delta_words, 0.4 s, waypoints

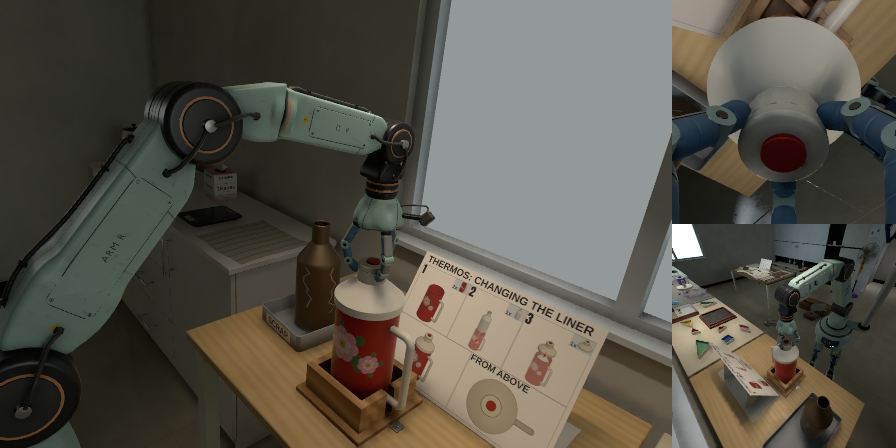R 101 383 797, 0 100 0, -66 0 -75, 50, tips 0 -33 146, 28 17 146, -29 17 146. Camera 700, 3 35 94, 100 -7 0

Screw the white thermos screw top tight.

R up 1 ccw 5 open 6t500495500i504502500m496502500
